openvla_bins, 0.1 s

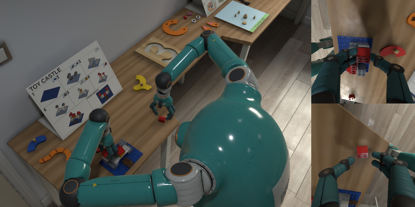R 33 54 1442, 0 64 77, 94 26 -22, 41, tips 0 -30 145, 12 28 146, -12 28 146. L -210 208 1262, -1 66 75, -80 -45 39, 26, tips 0 22 145, 12 -20 147, -12 -21 146. Base. Camera 1195, 1 -64 -77

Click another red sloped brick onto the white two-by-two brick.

128 128 128 128 128 128 83 128 128 128 128 128 128 128 128 128 128 128 129 127 128 128 22 128 128 128 128 129 128 128 128 128 128 128 128
